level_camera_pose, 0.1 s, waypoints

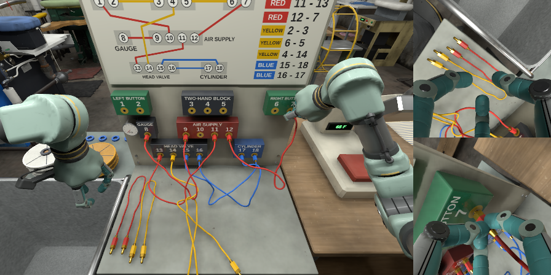R 269 340 518, -2 72 70, 2 70 -72, 1, tips 0 1 138, 10 6 145, -12 5 145. L -287 433 295, -13 99 5, -93 -14 34, 27, tips 0 22 147, 18 -11 146, -18 -10 146. Base. Head 0 40. Camera 1533, 0 65 76, 100 0 0
R567585380498572570502570428001t500500500i500500500m500500500 L428608324487599505407486534027t500500500i500500500m500500500 B500500500 E500500

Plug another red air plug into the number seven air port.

R568584381499554584501584446021t500510493i470484474m531485474 L428608324487599505407486535027t500501500i501500500 E502500
